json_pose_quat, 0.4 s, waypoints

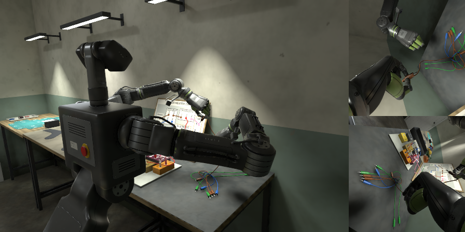R 498 -214 169, 34 6 -94, -21 98 -1, 0, tips 21 44 80, 17 47 124, 6 44 74, -10 40 67, -23 39 59. L 569 -62 299, 56 -10 -82, 17 98 0, 1, tips 18 -34 107, 19 -54 109, 7 -45 63, -10 -43 56, -22 -42 51. Base. Camera -388 -733 564, 72 66 -21, 67 -74 -4
{"right": {"position": [0.498, -0.214, 0.169], "rotation": [0.177, -0.103, 0.979, 0.012], "gripper": 0.000, "thumb": [0.021, 0.044, 0.080], "index": [0.017, 0.047, 0.124], "middle": [0.006, 0.044, 0.074], "ring": [-0.010, 0.040, 0.067], "little": [-0.023, 0.039, 0.059]}, "left": {"position": [0.569, -0.062, 0.299], "rotation": [0.295, 0.084, 0.951, -0.024], "gripper": 0.001, "thumb": [0.018, -0.034, 0.107], "index": [0.019, -0.054, 0.109], "middle": [0.007, -0.045, 0.063], "ring": [-0.010, -0.043, 0.056], "little": [-0.022, -0.042, 0.051]}, "base": [0.000, 0.000, 0.000]}

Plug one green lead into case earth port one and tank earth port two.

{"right": {"position": [0.487, -0.157, 0.109], "rotation": [0.180, -0.105, 0.978, 0.014], "thumb": [0.021, 0.045, 0.080], "index": [0.017, 0.048, 0.125], "middle": [0.006, 0.043, 0.074], "ring": [-0.010, 0.040, 0.066], "little": [-0.022, 0.038, 0.060]}, "left": {"position": [0.569, -0.062, 0.298], "gripper": 0.000, "thumb": [0.018, -0.043, 0.104], "index": [0.023, -0.037, 0.095], "little": [-0.021, -0.042, 0.051]}, "base": [-0.001, 0.000, 0.000]}
